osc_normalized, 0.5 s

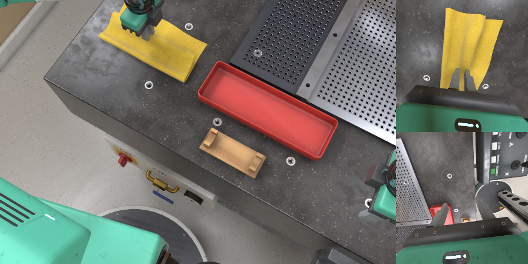R 332 -492 1052, 0 0 -100, -98 18 0, 70. L 630 63 898, 0 0 -100, 97 -24 0, 12. Camera 118 -231 1788, 31 10 -94, 28 -96 -1

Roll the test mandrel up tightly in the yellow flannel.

[-0.003, -0.001, 0.000, 0.000, 0.000, 0.000, -0.27, -0.096, 0.024, -0.086, 0.000, 0.000, 0.000, 0.79]
